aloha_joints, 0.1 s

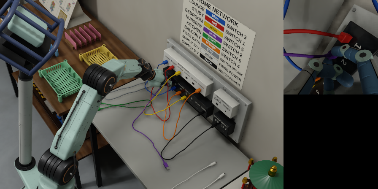R joints -24 28 86 -56 24 68, 665 218 110, 68 0 -74, 74 1 68, 21, tips 0 28 102, 13 2 143, -14 1 143. Torso joints 114. Base. Camera -269 -919 1465, 40 59 -70, 83 -56 1
[-0.417, 0.494, 1.494, -0.984, 0.415, 1.182, 0.15, 0.000, 0.028, 0.102, 0.013, 0.002, 0.143, -0.014, 0.001, 0.143, 0.114, 0.000, 0.000, 0.000]

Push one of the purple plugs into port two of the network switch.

[-0.418, 0.492, 1.497, -0.985, 0.415, 1.184, 0.25, 0.000, 0.028, 0.102, 0.024, 0.008, 0.141, -0.025, 0.007, 0.141, 0.114, 0.000, 0.000, 0.000]
